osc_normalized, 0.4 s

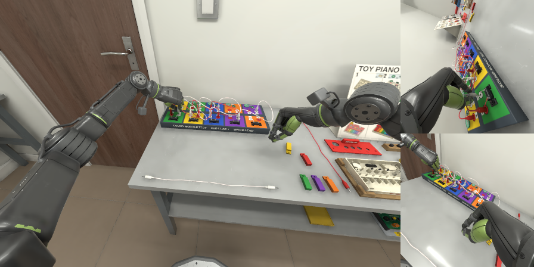R 476 -188 135, -8 36 -93, 97 23 0, 0, tips 14 38 124, 19 49 125, 7 44 68, -10 41 61, -21 40 55. L 700 171 75, 53 -7 -84, -4 99 -11, 1, tips 12 -33 126, 17 -53 126, 7 -45 64, -10 -43 57, -21 -41 52. Base. Head 6 42. Camera 106 8 464, 74 7 -67, 10 -100 0

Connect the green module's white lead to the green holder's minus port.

[0.000, 0.000, 0.000, 0.000, 0.000, 0.000, 0.99, 0.000, 0.000, 0.000, 0.000, 0.000, 0.000, 0.000, 0.000, 0.000, 0.000, 0.000, 0.000, 0.000, 0.000, 0.000, -0.001, 0.002, -0.030, 0.000, 0.000, 0.000, 0.99, 0.000, 0.000, 0.000, 0.000, 0.000, 0.000, 0.000, 0.000, 0.000, 0.000, 0.000, 0.000, 0.000, 0.000, 0.000, 0.000, 0.000, 0.000, 0.000, 0.000]
